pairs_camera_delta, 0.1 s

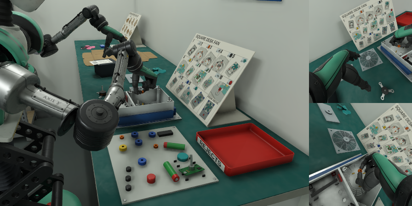R -47 -35 960, -2 91 41, 64 -30 70, 2, tips 18 34 106, 19 58 108, 6 44 69, -10 41 61, -21 40 55. L -171 -222 1111, 5 99 13, -98 7 -21, 96, tips 15 12 123, 21 -106 124, 4 -106 125, -12 -107 122, -28 -104 102. Base. Camera 433, 2 -91 -42

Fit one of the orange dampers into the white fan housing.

R: position x=+0 y=+3 z=+2 grip=-2 thumb thumb_x=+0 thumb_y=+1 thumb_z=+0 index index_x=+0 index_y=-3 index_z=-1 middle middle_x=+0 middle_y=+0 middle_z=+0 ring ring_x=+0 ring_y=+0 ring_z=+0 little little_x=+0 little_y=-1 little_z=+0 | base forward=+0 left=+0 turn_left=+0.0
